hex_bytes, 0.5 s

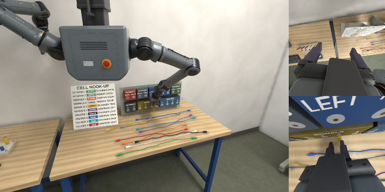R 70 598 1258, -21 85 48, 92 0 39, 23. L -681 107 1105, 2 99 10, 100 -2 0, 94. Base. Camera 714, 0 38 93, 100 0 0

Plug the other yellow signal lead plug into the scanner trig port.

72D3AC758A66811415C22800800800800800800000800800800
